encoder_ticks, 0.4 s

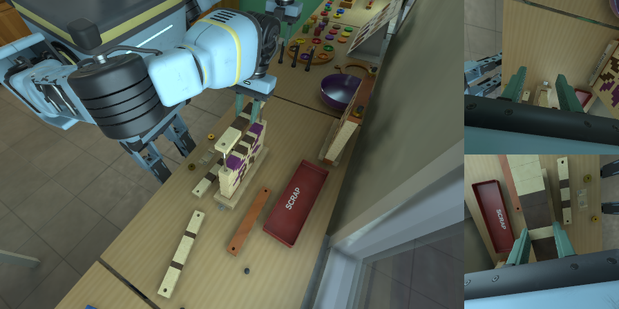R joints 119 5 -97 90 106 -96 -7, 404 8 317, 0 -19 -98, -100 0 0, 35. L joints 132 81 -102 123 104 -102 -46, 329 391 344, 0 -1 -100, 100 0 0, 48. Torso joints 501. Base. Camera 600 -377 733, -31 49 -81, 86 51 -2
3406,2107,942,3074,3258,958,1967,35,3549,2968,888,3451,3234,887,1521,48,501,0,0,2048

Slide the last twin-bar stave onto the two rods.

3393,2110,930,3080,3247,972,1968,26,3547,2967,887,3451,3233,888,1521,48,501,0,0,2048
